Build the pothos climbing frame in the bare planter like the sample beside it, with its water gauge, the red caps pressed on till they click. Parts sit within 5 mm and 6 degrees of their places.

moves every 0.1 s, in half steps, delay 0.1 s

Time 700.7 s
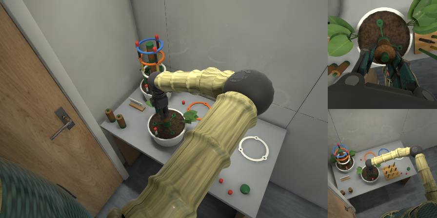C550 R477709416499600499544500410042e542592334

hold
R500500500
R500504500
R500508500
R500510500
R500512500
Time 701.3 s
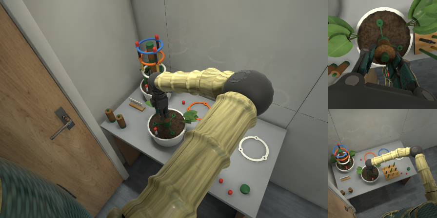C550 R477711416498600499544500410042e541592334

R500516500
R500520500498500501500
R498518501
R497510499
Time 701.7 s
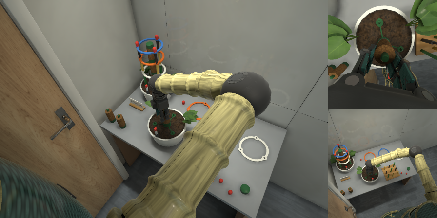C550 R477714416498600499544500410042e540595335

hold
R499500498501500502500
hold
R500500500500500500515
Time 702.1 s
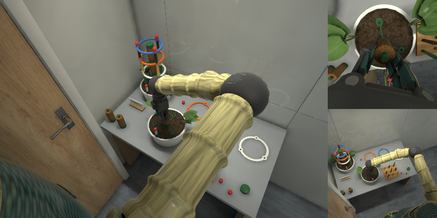C550 R477715416498600499544500410042e541595335

hold
hold
hold
R499494498
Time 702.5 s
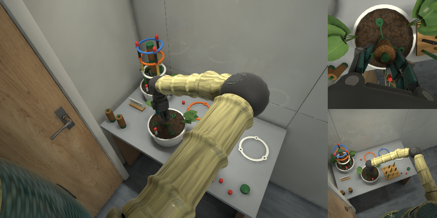C550 R477715416498600499544500410058e541595335

R500470500e506490495
R500444500500498500500e512470488
R506424493500492500500e517452481
R512416483500488500500e525450473
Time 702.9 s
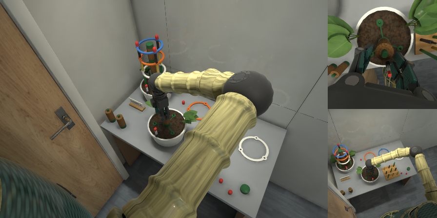C550 R477707416498600500546500411058e543588332

R521428466500488500500e533450462
R532446447498488501500e543460451
R543472433498488501500e551474440
R550496423500488500500e555484434
